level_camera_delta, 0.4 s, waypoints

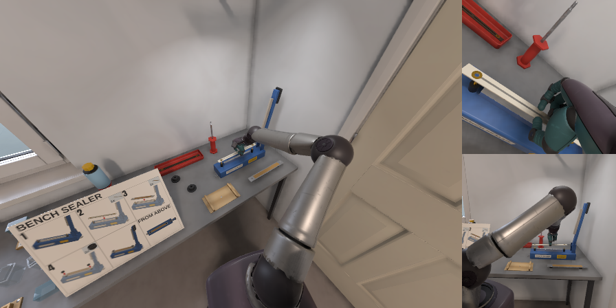R 43 620 694, 2 100 5, -55 -3 84, 5, tips 18 32 106, 18 60 108, 7 44 67, -10 41 59, -21 40 54. Base. Camera 1461, 0 67 74, 100 0 0

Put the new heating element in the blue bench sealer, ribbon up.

R501504503501500500495t500502498i501495497m500500500r500500500l501500501 B500500500
